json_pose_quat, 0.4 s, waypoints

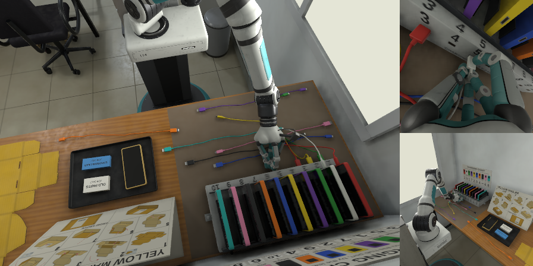R 665 350 841, 81 -5 -58, -24 -94 -26, 1, tips 0 -8 151, 31 -9 145, 7 -1 149, 2 10 150, -5 2 149. Base. Camera 803 66 1599, -38 6 -92, 20 98 -2
{"arm": {"position": [0.665, 0.350, 0.841], "rotation": [0.058, -0.872, 0.168, -0.456], "gripper": 0.001, "thumb": [0.000, -0.008, 0.151], "index": [0.031, -0.009, 0.145], "middle": [0.007, -0.001, 0.149], "ring": [0.002, 0.010, 0.150], "little": [-0.005, 0.002, 0.149]}, "base": [0.000, 0.000, 0.000]}

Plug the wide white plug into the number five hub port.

{"arm": {"position": [0.669, 0.350, 0.839], "rotation": [0.057, -0.876, 0.164, -0.450], "gripper": 0.000, "thumb": [0.000, 0.007, 0.144], "index": [0.023, -0.008, 0.144], "middle": [-0.004, -0.005, 0.144], "ring": [0.004, -0.006, 0.144], "little": [0.007, 0.002, 0.144]}}
